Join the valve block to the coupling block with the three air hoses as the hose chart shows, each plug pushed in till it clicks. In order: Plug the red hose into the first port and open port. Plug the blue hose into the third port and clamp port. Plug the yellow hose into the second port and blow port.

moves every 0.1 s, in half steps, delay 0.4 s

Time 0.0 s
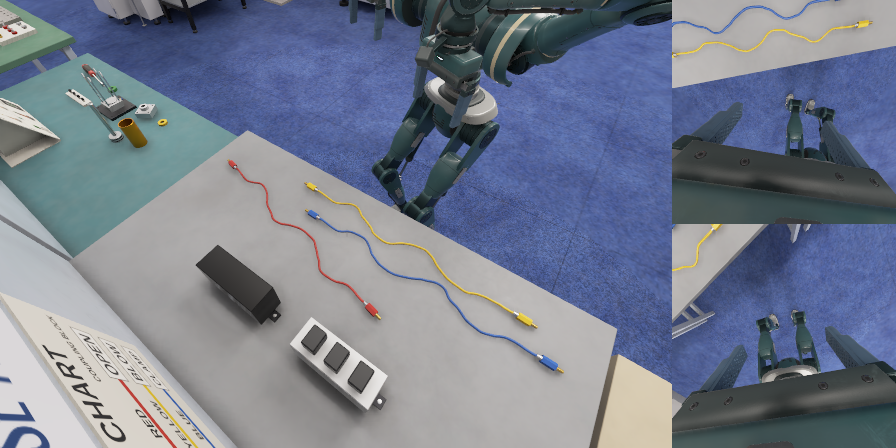C556 R521599475501600499450501586110e500558547 L554605391501600500450500587110e629552391

hold
B503502503
B512506511
B523512522
B534518532
B544524541
B551528548
B555532553
B557533555
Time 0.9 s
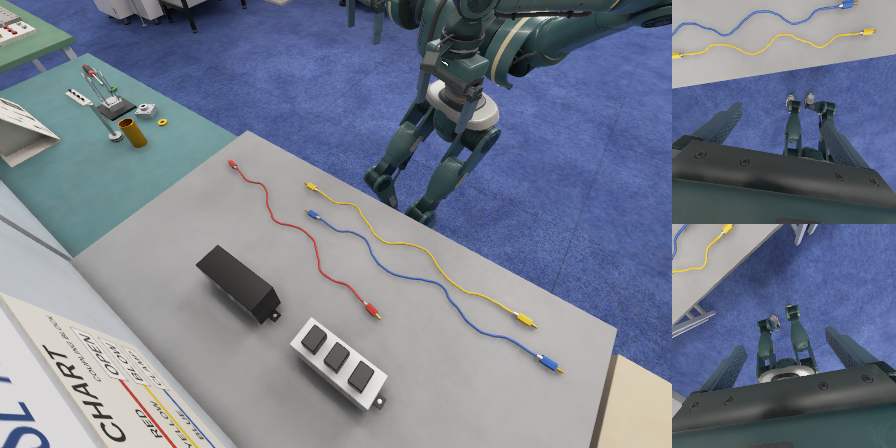C556 R518599466501600499446501584110e496558539 L555605383501600500447500585110e630552387

B556532554
B553530551
B546526545
B539522538
B529516528
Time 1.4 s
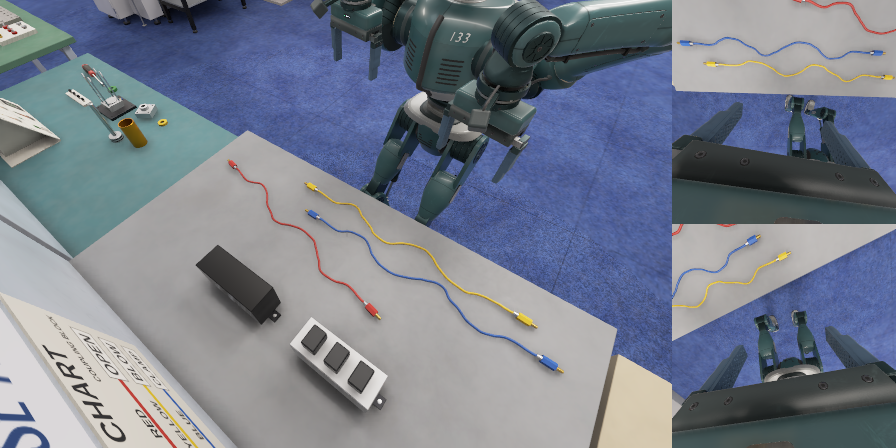C556 R512599417501600500430501571110e474558482 L565605344500600500430500572110e637552362

B518510518
B507503507
hold
hold
hold
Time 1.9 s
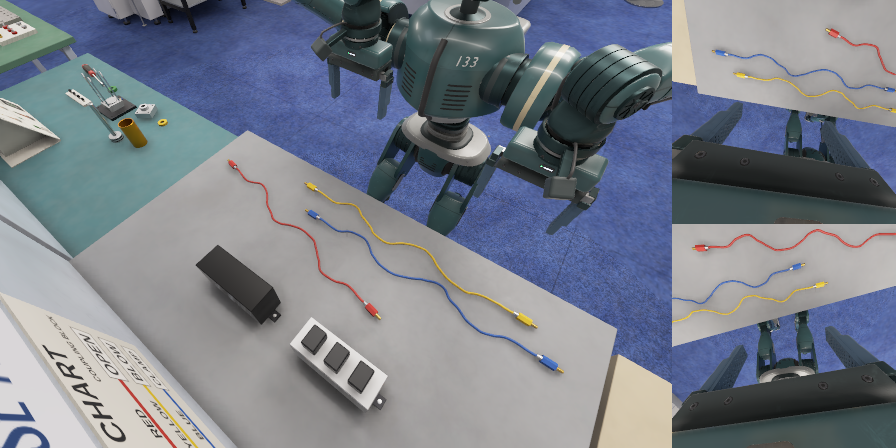C556 R513599387501600500422501562110e468558447 L575605321500600501422500563110e644552349

hold
hold
hold
R493506504500504500497 L506506500500498500497
R483514508499508501490 L513514496499496501490
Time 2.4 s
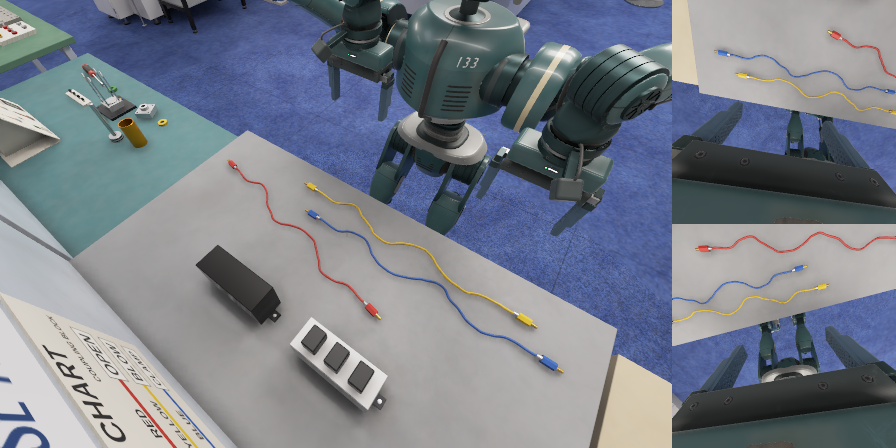C556 R513599388501600500421501562110e467558447 L575605322500600501422500563110e644552349

R468524513497516503500 L524524494497492503500
R454534520496524504490 L537532493497488503490
R442544525494530505500 L547542492497484503500
R433550528494534505489 L551550491496482501489
R429552529495536507500e473524557 L556552490494482503500
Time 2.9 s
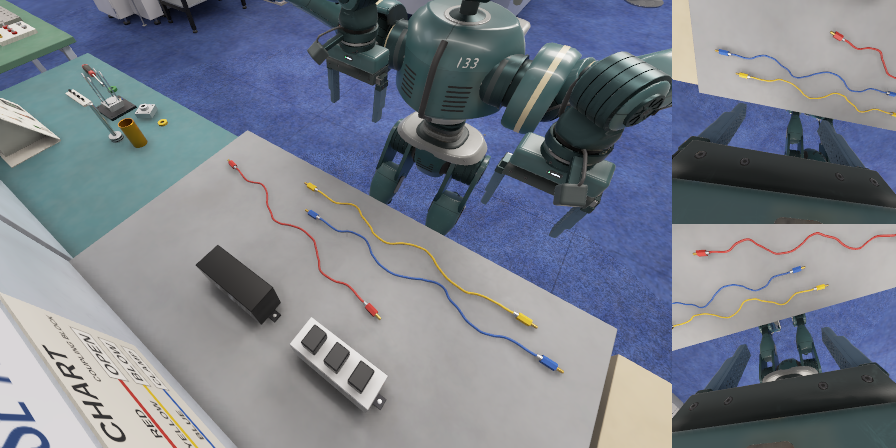C556 R509602389500600499425501567100e465560450 L577608321500600499420500560100e647554349

R428552530497536508489e477524556 L556552490494482503489
R431550531495534510500e479528554 L556552490494482503500
R431552531497534508489e482530551 L556552490496480501489
R431552531497536508500 L556550490496480501500
R433550531497534508488 L556550490496482501488
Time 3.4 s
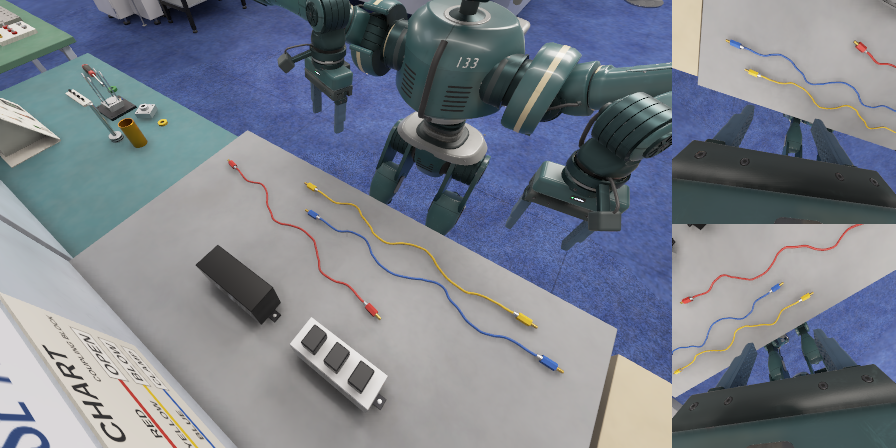C556 R492615397493600495449501586071e458567464 L591620319497600495412500547071e662566350

R446540524498526507500 L544540492496486501500e534598504
R458530519500520506500 L530532494497490500500e519540512
R465524515500518506500 L527524494496492498500e516482526
R465524515500518506493 L529524496496492498493
R459530518500520506500 L527530494496488501500
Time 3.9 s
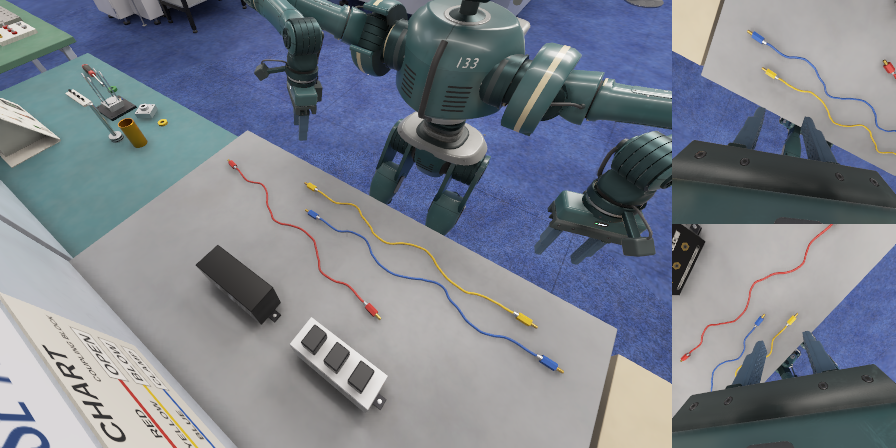C556 R475628404485599495477501597050e454575476 L604633316496599490405499532050e675590351

R448540523500526506497 L520540492496482501497
R443542527500528508500 L495542491493478501500
R446538524500526508500 L465540491493476501500
R458530519500522506500 L444536492494478500500
R467524514501518504500 L437530493494480500500e450666427
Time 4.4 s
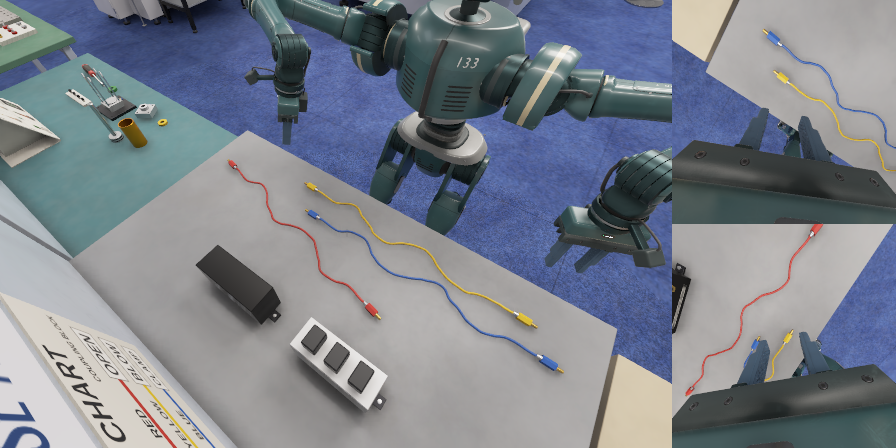C556 R464636409479598499496500600040e453580482 L611641314497599486402500522040e678584358

R474520513501514504500 L438524494493482501500
R472522514501514504500 L427522494492480500500e418616445
R465526518501518504500 L411530494493476498500e399584443
R459528518501520504500 L398532492492474500500e396552445
R459530518501520504500 L397534494490474498500e395524450
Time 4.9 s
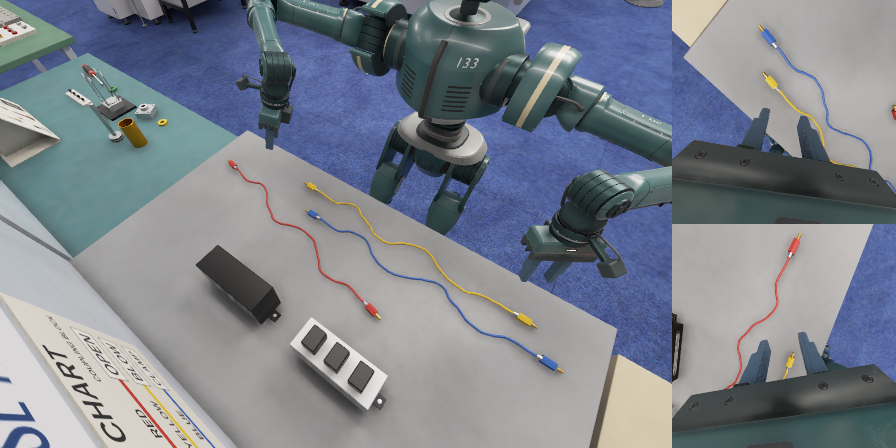C556 R453643414475597503515500599040e452584486 L599649313499598481400500504040e672606347

R461530519501520507500 L400534494490472498500e399510457
R461528519501520507500 L401534492490472498500e398498462
R461530519501520504500 L401536492492472500500e400492470
R461530519501520504500 L401534492492474500500e396482475
R459530521503520506500 L400534494493474498500e393474481
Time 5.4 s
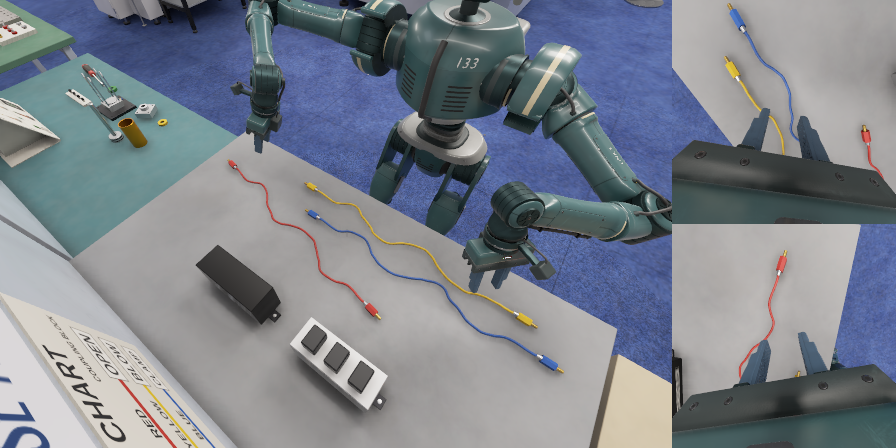C556 R444650419472596509531500595040e452588488 L575657311506596474402501482040e646626333

R459530521503520506500 L403534494493474498500e390470489
R454534523504522504500 L407534493493474498500e392480500
R448540526504524504500e496520496 L413530493493478498500e395494512
R439546528503524506500 L418530496496482498500
R432552532503526506500 L422528498496484498500
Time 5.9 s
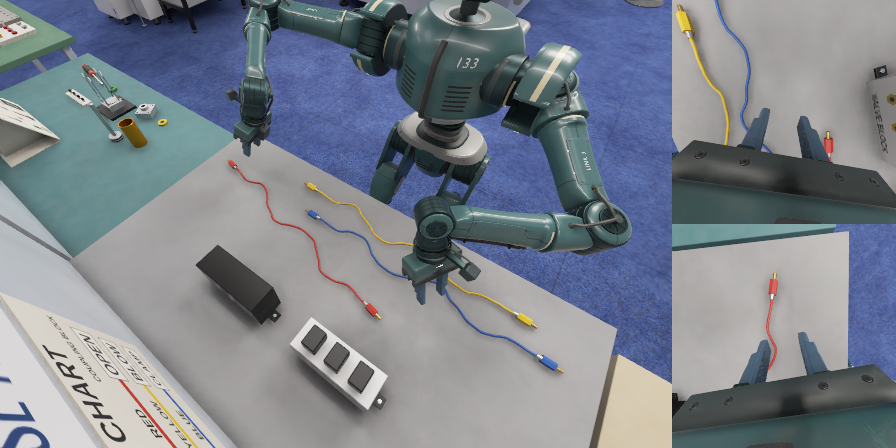C556 R432659425470594517550500587040e451591489 L546667310517593468411501455040e612621325

R433550534505524506500 L432526497497486500500
R439546531505522506500 L439524496499488499500
R452534525504518504500 L453518496500492500500
R468522515500512503500 L469512498499496501500
R484512506500506503500 L486508499499498501500
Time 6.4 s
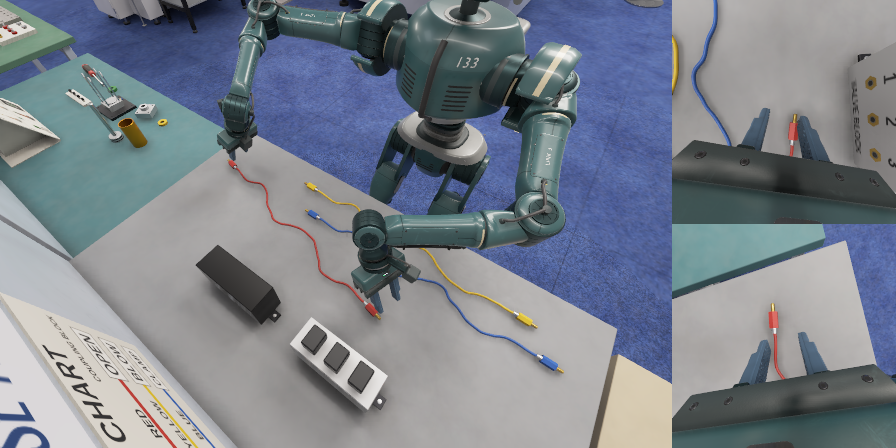C556 R416671433471592527568500573040e450596486 L525674309525591467420500440040e586621331

R494504503 L496504501
R499500501500500500500
hold
hold
R502504493 L504508502500498500500
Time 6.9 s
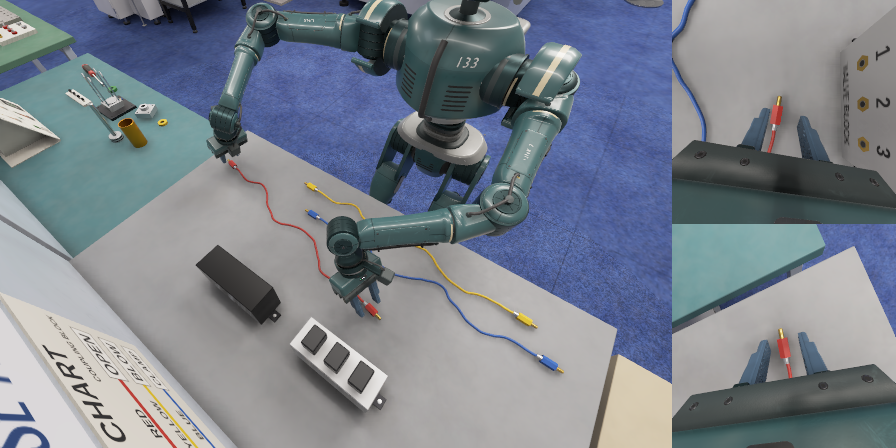C556 R409677436472591532575500566040e450598483 L517677308527591467423500437040e577621335

R505512487500502500500 L508522503
R505522485 L510532505500498500500
R505528487 L510538505500498500500
R502528493 L507534505
R501524499 L503526500
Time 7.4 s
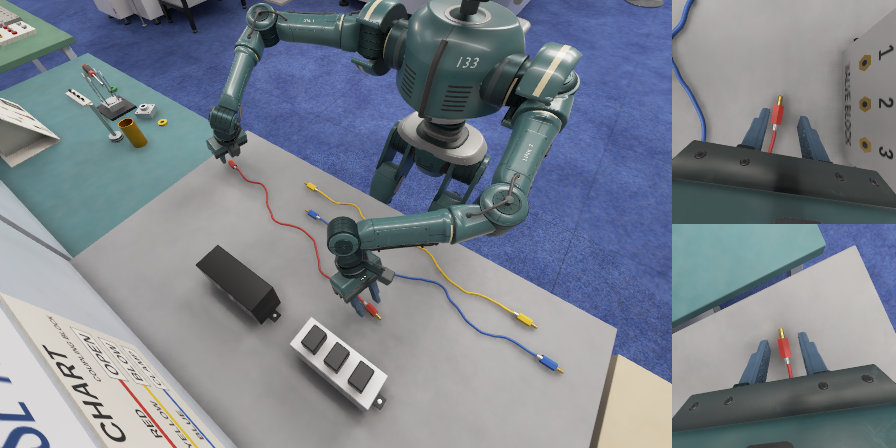C556 R409678435472591532576500565040e449599482 L518679309527591467423500436040e578622335

R500514500 L500514500
R500506500
hold
R500502500500500500460 L500506500501500499460
hold
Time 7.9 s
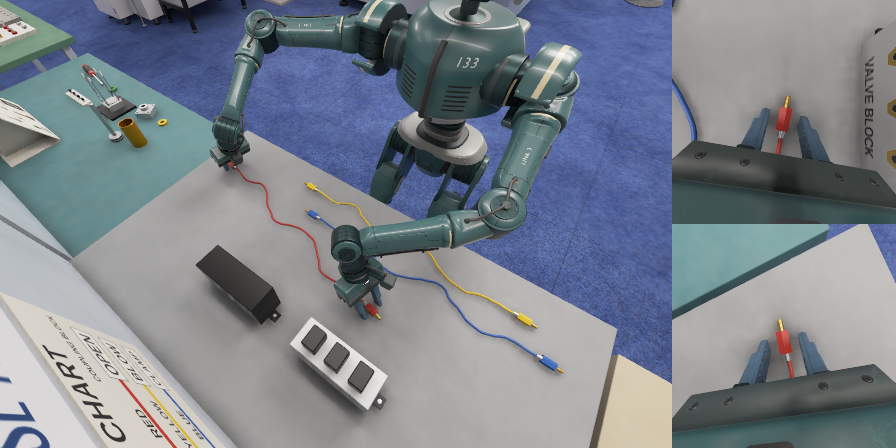C556 R410684434473591532576500565040e449601479 L520685309527590467424500435040e579625336

hold
hold
hold
hold
hold
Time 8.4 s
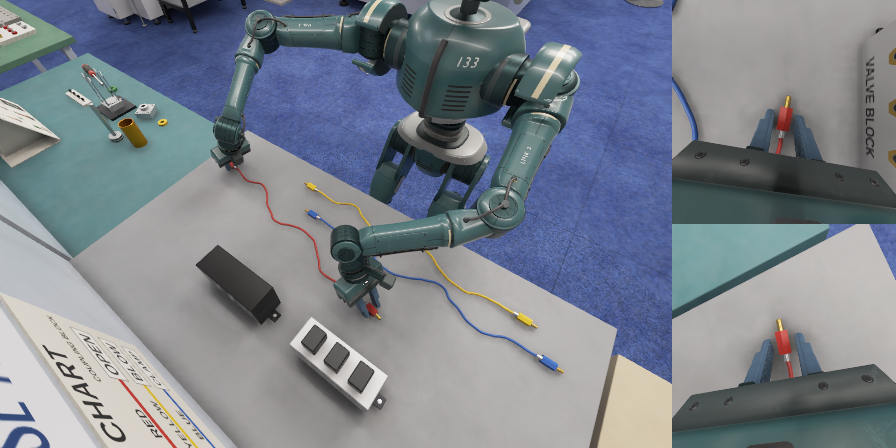C556 R410684434472591532576500565022e449601479 L520685309528590468424501435018e578625336

hold
R499494496500498500500 L499498499
R496486490500494500500 L500488497500504500500
R494472478500488500500 L497472494500510500500
R495460467500480500500e499482487 L498458491500516500500
R495454450500472500500e500476479 L498452489500520500500
R496456439500468500500 L499454487500524500500
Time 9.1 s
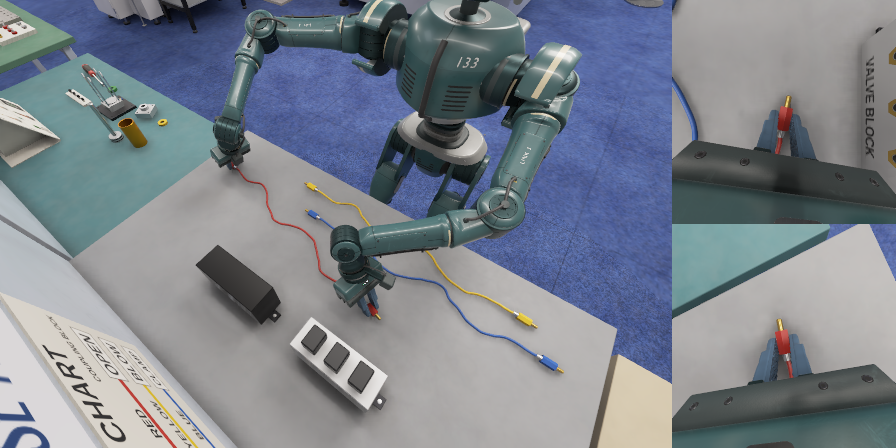C556 R409683433472591531575500566017e449601479 L519685309528590467423501436017e579625336

R495458432500466500500 L497456484500526500500
R495460429500466500500 L497460484500526500500
R501464426500466500500 L498466483500526500500
R508470425500464500500 L499472484500526500500
R518478427500464500500 L502480485500526500500
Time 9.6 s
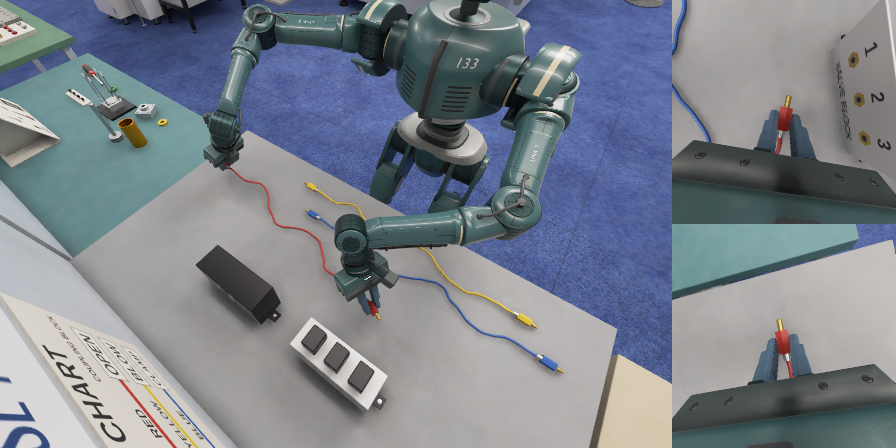C556 R408672420465591523556500583017e449596474 L519673306521590463412500452017e583619332

R526486428500464500500 L504486486500528500500
R535492428500464500500 L505492485500528500500
R539496427500464500500 L505496485500526500500
R540498428500464500500 L505498485500526500500
R542498427500464500500 L506496486500528500500
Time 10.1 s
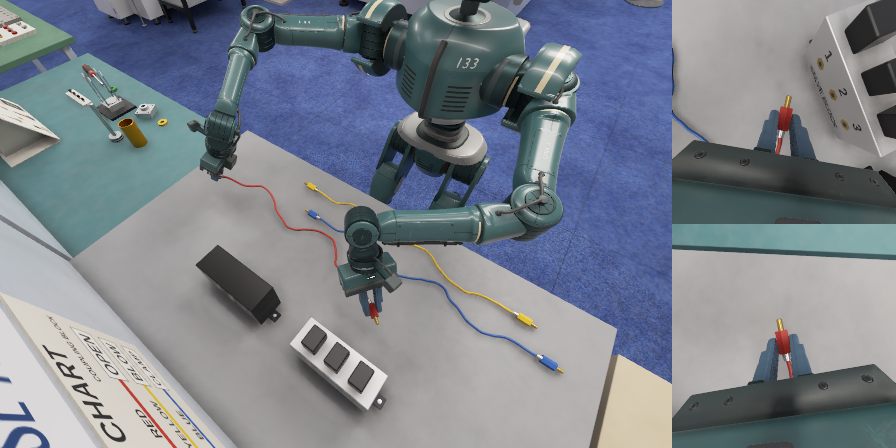C556 R411665400459591511526500596017e449593464 L519667302511590459403500475017e588615329

R543498428500464500500e510490461 L506498486500528500500
R546500431499464499500e510492461 L508500485500526500500
R549502434499466499500e510498464 L508504485500526500500
R554506438500466500500e510504464 L508506488500526500500
R555508439500464500500 L509510489500526500500
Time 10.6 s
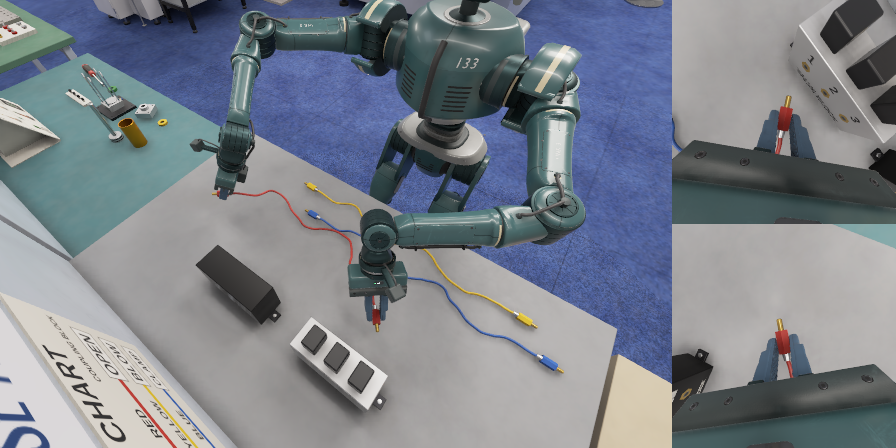C556 R421664381458591498493500600017e451592454 L520666298500590457400500500017e595614326

R558512439500464500500 L509510489500528500500
R558512442499464499500 L509512489500528500500
R561512442499464499500 L509512489500526500500
R559510443500464500500 L510512491500526500500
R558512442500464500500 L509512489500528500500
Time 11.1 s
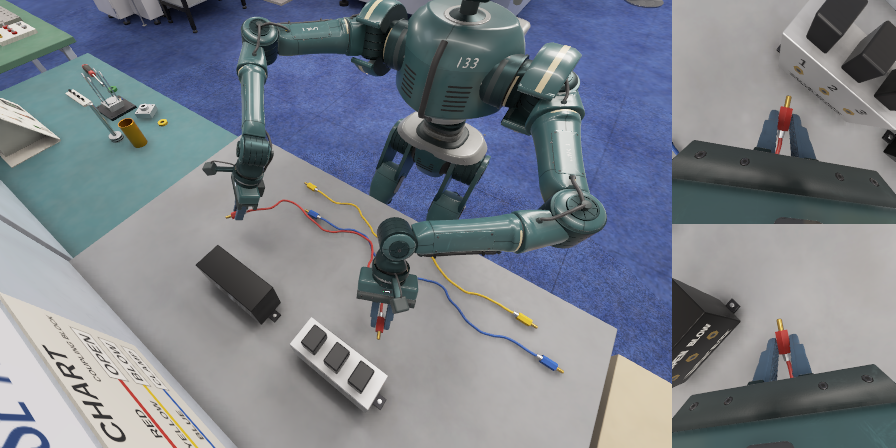C556 R435666364461591484462500592017e454593444 L522668295490590458403500525017e603614325

R554514443500466500500 L508514488501526501500
R548516446500466500500 L504516486500526503500
R533518454499470501500 L499516484499522501500
R519518461497476500500 L495518483500518500500
R506516473499484499500 L492516485500512500500
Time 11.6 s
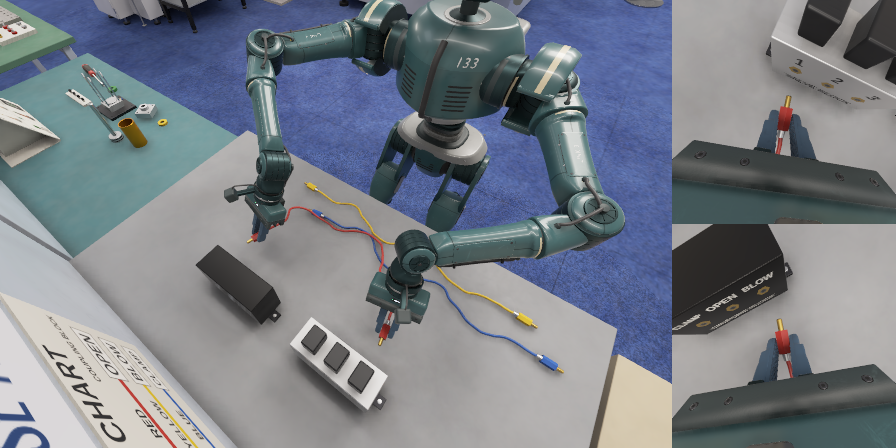C556 R451669349468591472434500575017e458596435 L525671292480590462412500548017e610615324

R498512483500490500500 L492512491500506500500
L496506496
hold
hold
hold
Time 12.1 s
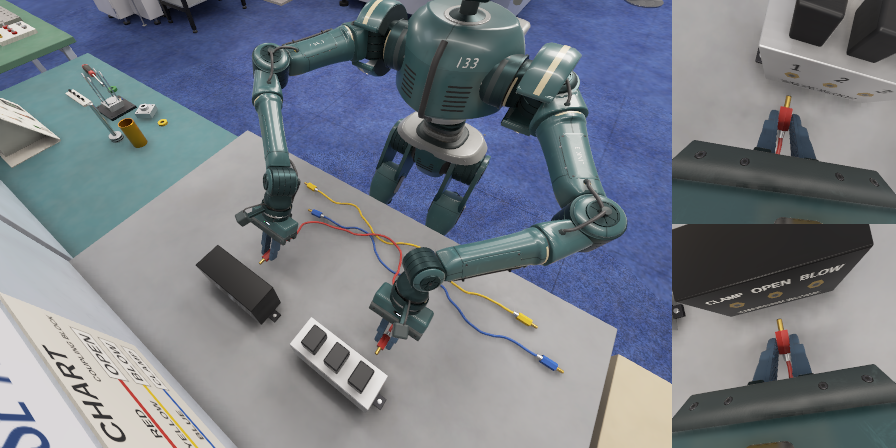C556 R455673340474590466421500561017e461599430 L524675288474590465420500560017e611616324

L500500500500502500500
R499500499 L499500499
R492498494 L496498493
R485496487501500499500 L492496485
R480496481 L488496478
R477498475 L486498472
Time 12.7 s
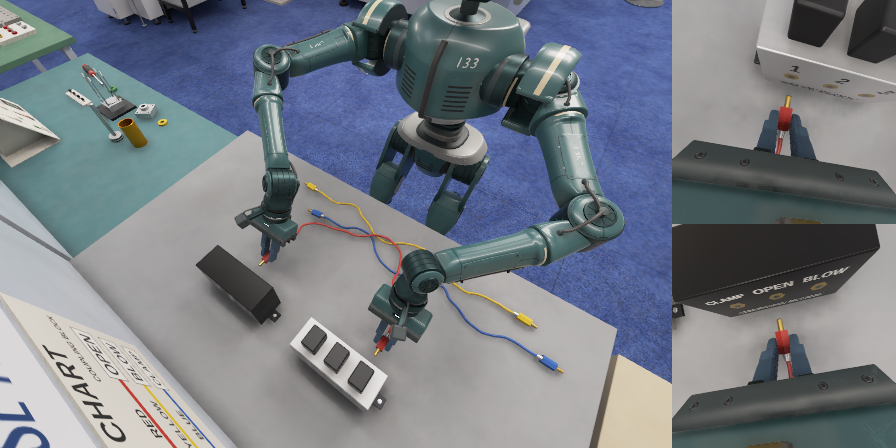C556 R455674339474590466420500561017e461600429 L523675288474590466420500560017e610617324

R479500476 L484500474
R481502476 L484502477497500500500
R480500472497500503500 L480500475496500501500
R473498468496500504500 L476500468496500504500
R473496468494500505500 L476500468496500504500
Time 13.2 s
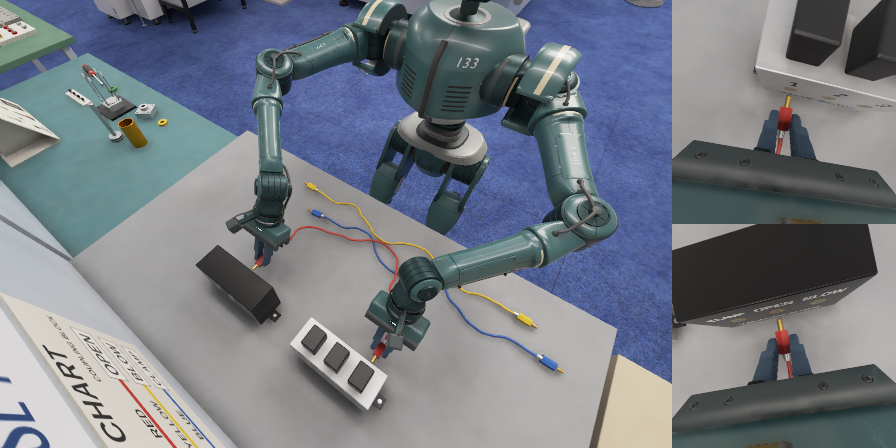C556 R450673335475591467420500561017e464602425 L520675283474590466420500560017e606617325

R473496468 L475500466494500505500
R477496472
R480496475 L480500472
R489498488494500503500 L491500487496500504500
R500498503497500500500 L500500500497500503500
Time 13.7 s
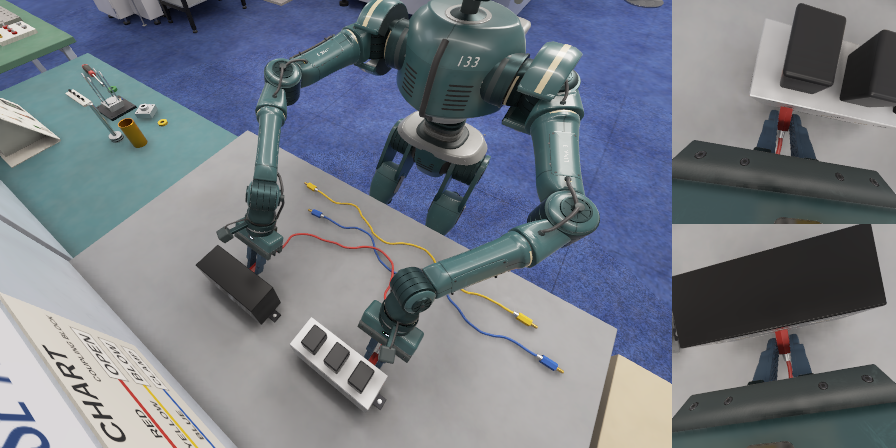C556 R448674331475591467420500560017e468606420 L518675279475591466420500560017e600617326

R501498504 L503500503499500501500
R501498504
hold
hold
hold
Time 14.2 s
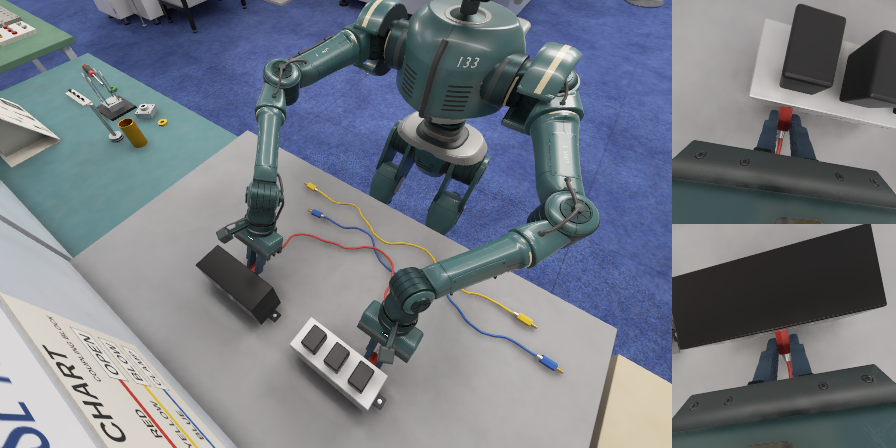C556 R448674331475591467420500560017e467605422 L518675279475590466420501560017e601617325

hold
L503500503
hold
hold
R501498504501500501523 L504500504500500500523
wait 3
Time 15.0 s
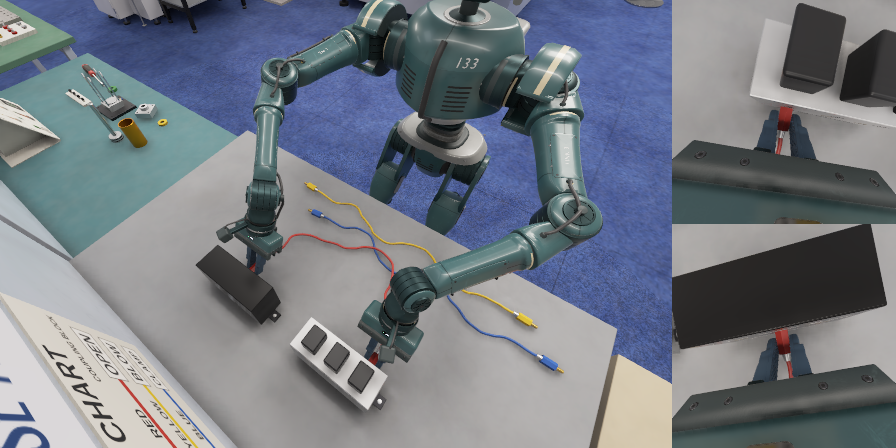C556 R448674331475591466420500560017e466604422 L518675279474590465420500560017e602617325

hold
hold
R501498501
R503490506500504500500 L501490504500496500500
R504480510500510500500 L508480509500492500500
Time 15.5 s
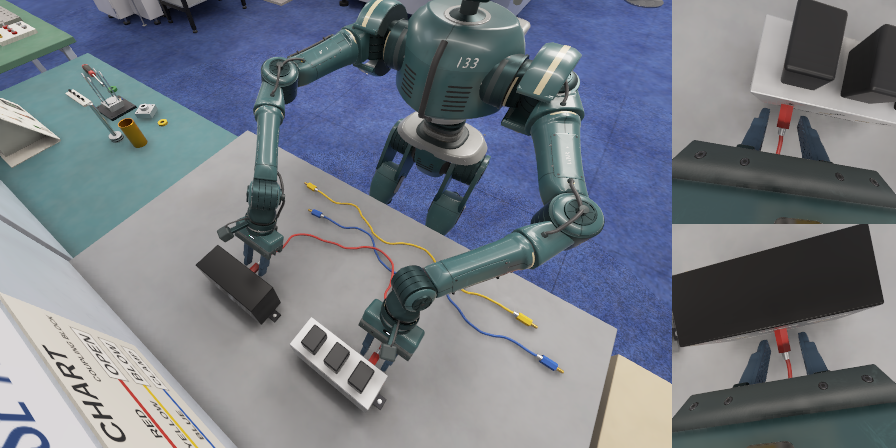C556 R448673331474591467420500560040e466604422 L518675280474590465420500560040e603617325

R510470518500518500500 L519466512500484500500
R517462525500524500500 L532460514500474500500
R522464534499530499500 L546462512500468500500
R525474539499534499500e494460514 L561474507501464499500
R526490541500536500500e498470507 L571488498503462500500
R526498541500536500500 L578498494501462501500
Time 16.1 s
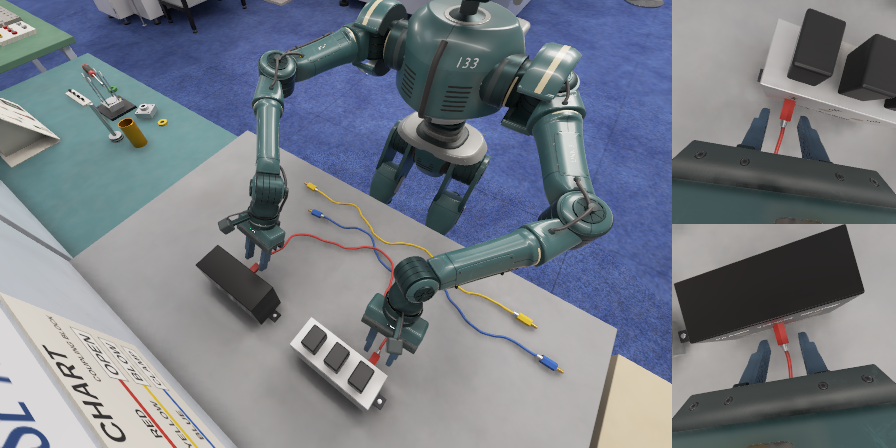C556 R450669334471591469426500567040e465601424 L521670282477590463415500553040e605615324

R526504541500536500500 L581506491501462499500
R528504540500536500500 L581506491501462499500
R528506540501536499500 L581506491500464500500
R528506540500536500500 L584504491500464500500
R529504541500536500500 L582504493501462499500
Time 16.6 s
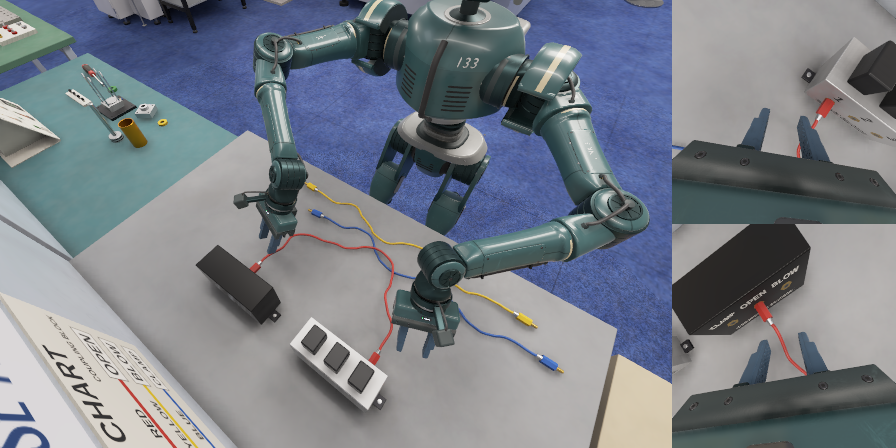C556 R456664344463591479451500587040e463593427 L539666282490590458402500522040e616612323

R528504540500536500500 L581506494501462499500
R528504540500538500500 L582506493500462500500
R529506541500538500500 L582506493500462500500
R530504543500536500500 L581504494500462500500
R529506541500536500500 L581504494501462499500
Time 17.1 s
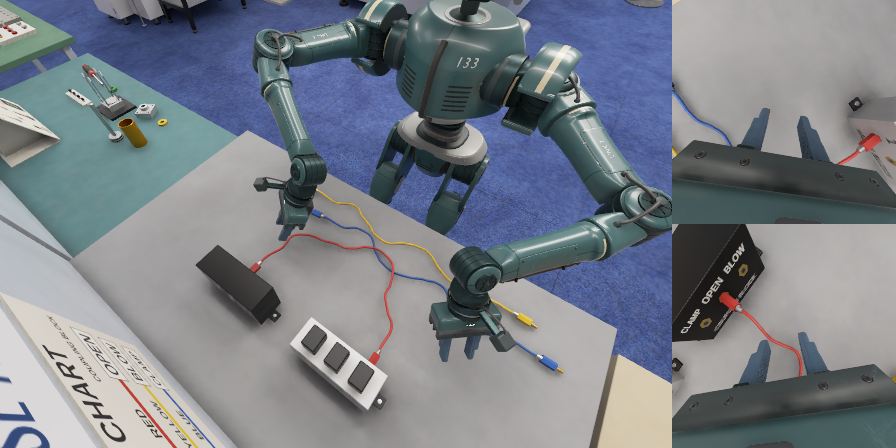C556 R465666356458591493485500599040e464591427 L562667279507590458401500484040e631612325

R529508541500536500500 L581508494501462499500
R532512544501536499500 L584512494500462500500
R533518546501534499500e500502500 L588518496500464500500
R535524547500534500500 L589522497500464500500
R535528544500532500500 L585528499500468500500
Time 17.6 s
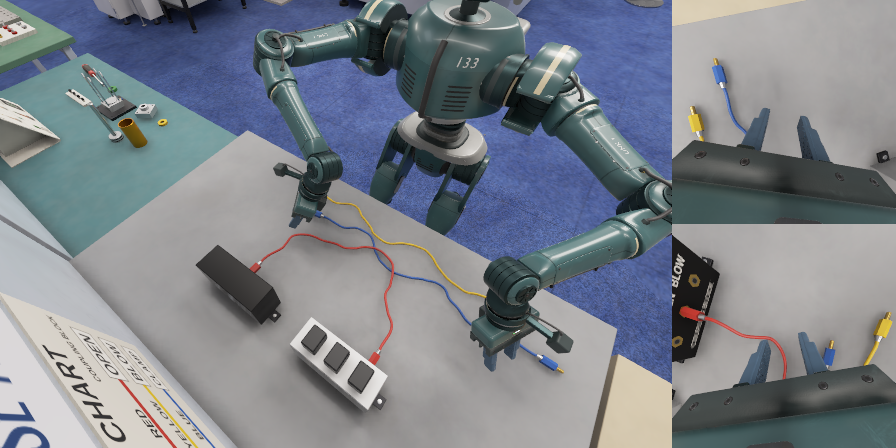C556 R472667366458591506515501599040e464591426 L582668277520590462411500454040e640611327

R531528540500526500500 L574528498500472500500
R523524528500518500500 L554524500500480500500
R515516519500512500500 L535516500500488500500
R508508509 L517508501500494500500
hold
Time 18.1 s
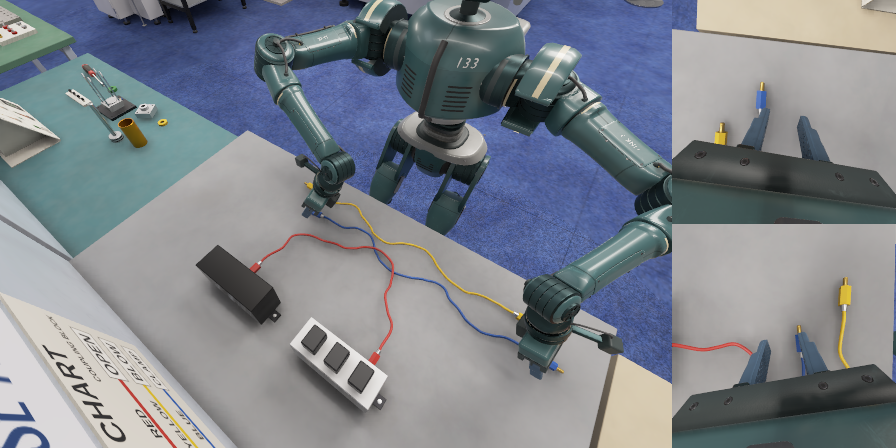C556 R481673378462591519546500589040e464594426 L606675276531590471431500427040e652612332

hold
hold
hold
hold
L499500499
R500500500500502500500 L497500497
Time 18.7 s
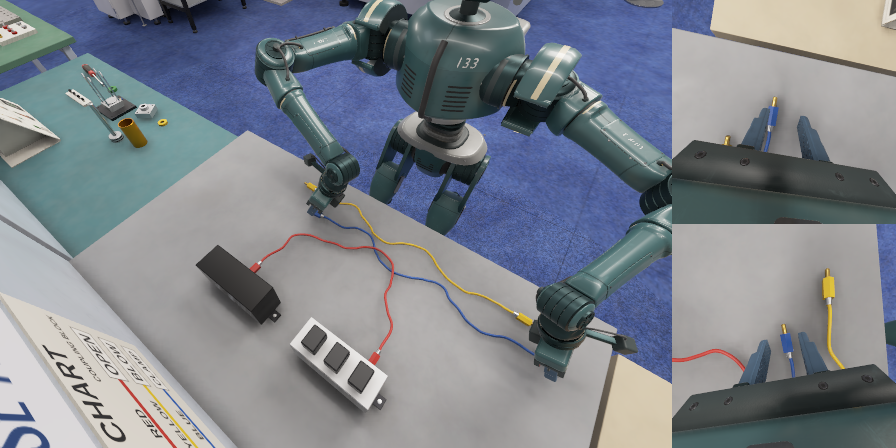C556 R483675381463591521550500586040e464595425 L611677276533590473436500423040e654612333

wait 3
R500512500 L508510509500498500500
R503524500 L513524518500496500500
R504534499 L515534519
R504536499 L511538515
R500532500 L507532507500498500500
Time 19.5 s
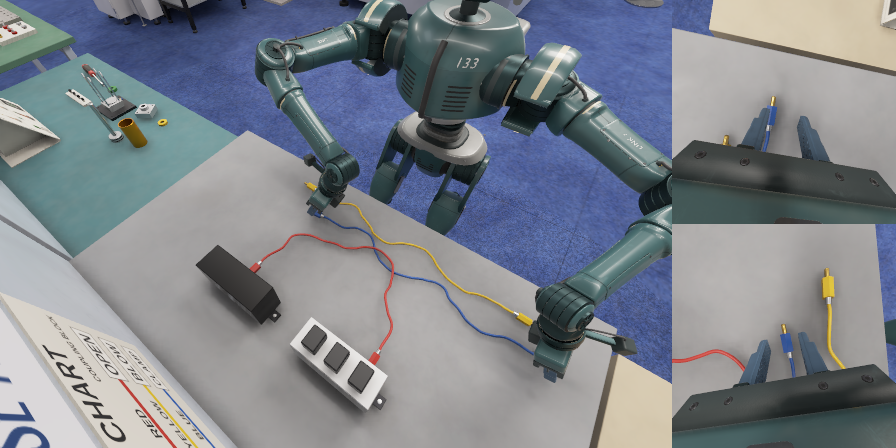C556 R483676381463591522551500586040e464596425 L611677275533590473436500423040e654612333

R500522500 L503522503
R500512500 L500510500
hold
hold
R500504500499500499460 L500504500503500500460
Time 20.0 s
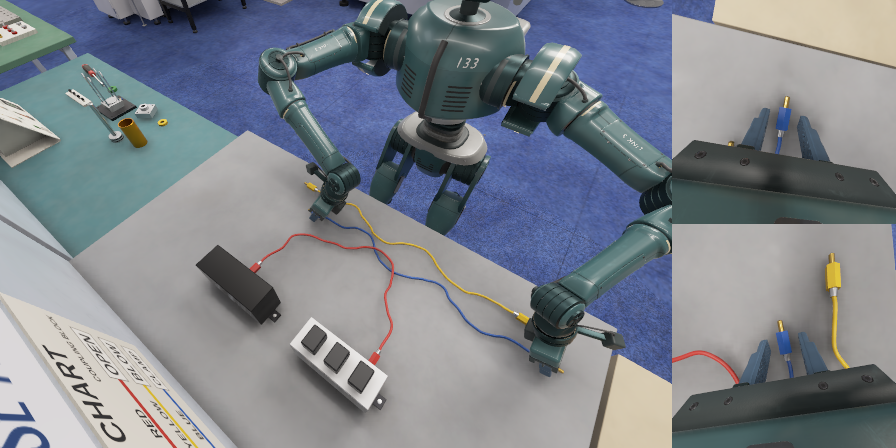C556 R484684381463590522551500586040e465600423 L614685279533590473438500422040e655613334

hold
R500504500500500500500
hold
hold
hold
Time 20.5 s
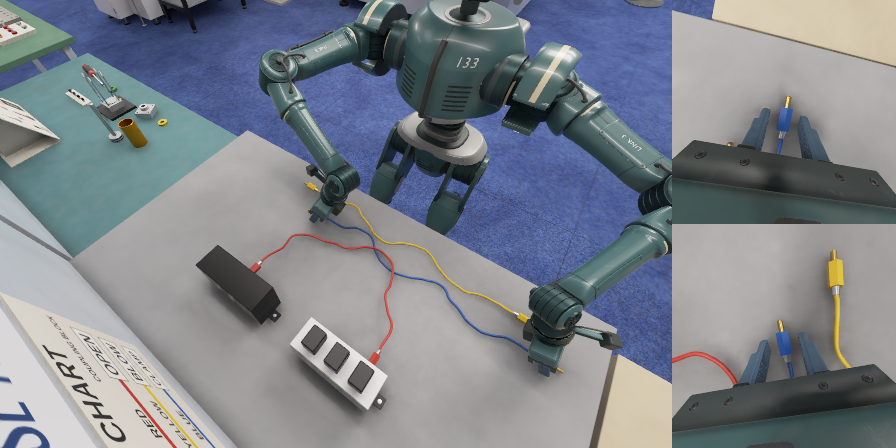C556 R484684381464591522551500586033e465601424 L614685279533591474438501422030e655614334

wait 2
R496496496500498500500 L496496496500502500500
R492486491500496500500 L490486492500506500500
R486470478500490500500 L475468487499512501500
R479458468500482500500 L461456484499518501500
R468450450500474500500 L440450479500526500500
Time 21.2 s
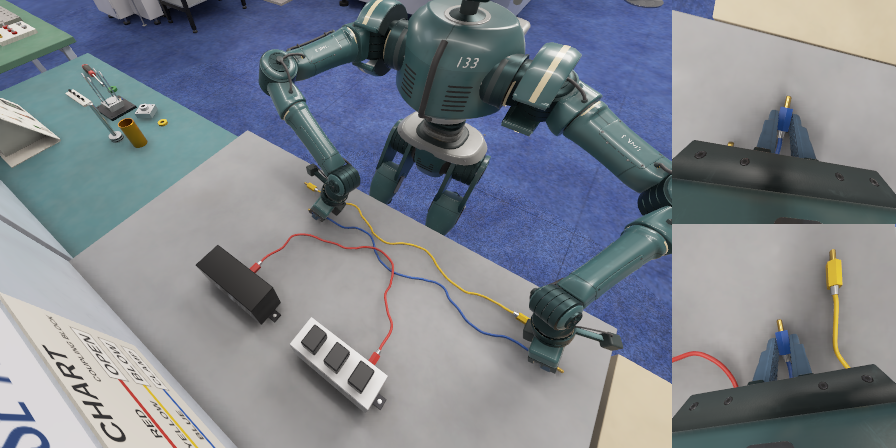C556 R484684381464591522551500586017e465600424 L614685279533591474438501422017e655614334

R461448439500470500500 L423450472500532500500
R457448428500468500500 L409452471499536499500
R458454427500466500500 L404458474499538499500
R462464432499464501500 L399466484500538500500
R468474440499464501500 L398474498500536500500
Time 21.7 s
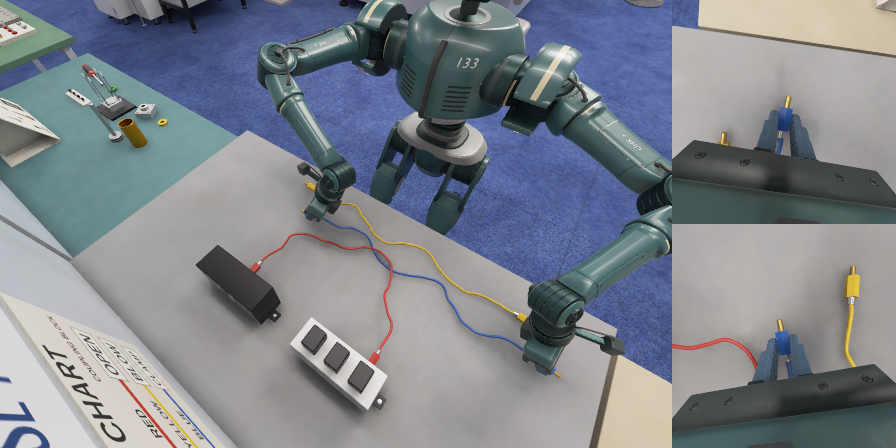C556 R478675372461591516537500593017e466595423 L603676275528591469426500433017e649612331

R474484445499464501500 L395484512500536500500
R481490450500464500500 L391490520499538501500
R484496452501464501500 L391496526499538501500
R485496454500464500500 L391498529500538500500
R489500458500464500500 L395500533500538500500
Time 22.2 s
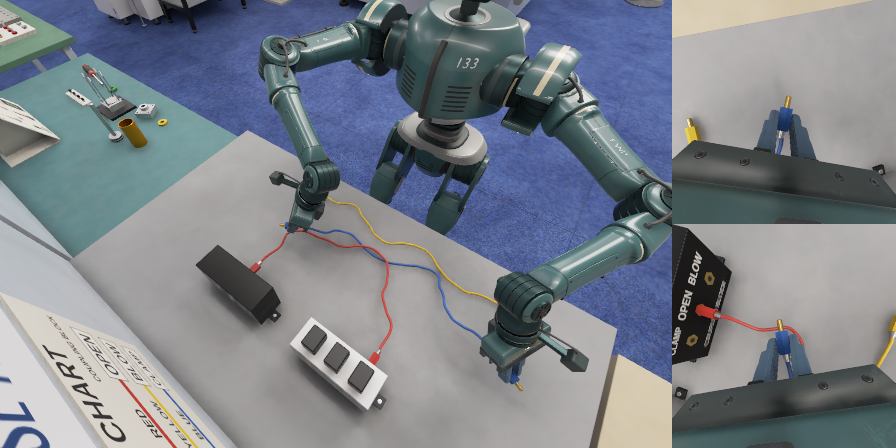C556 R468665355458591503507500600017e468592421 L577667272517591461408501461017e634612325

R492500461500464500500 L395500539500538500500
R497502467500464500500 L397502545500538500500
R500504473500464500500 L398504549500538500500
R501508477500464500500 L401506555501538501500
R504508478500466500500 L402508556501538501500
